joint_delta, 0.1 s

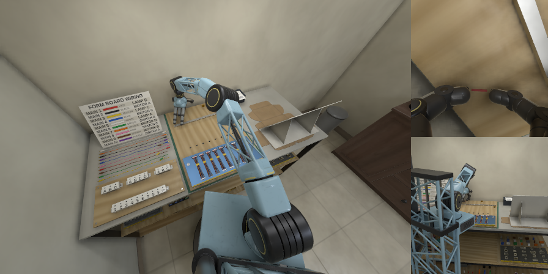R joints -21 73 33 47 -34 67 -130, 826 500 15, -1 1 -100, -100 7 1, 27, tips 0 -26 158, 30 126 156, 0 24 160, -30 123 159. Torso joints 488. Base. Head 7 54. Camera 13 212 828, 59 7 -81, 12 -99 0

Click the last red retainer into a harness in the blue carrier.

R500502499503499496501499t500500500i500500500m500500500r500503497 B500500500
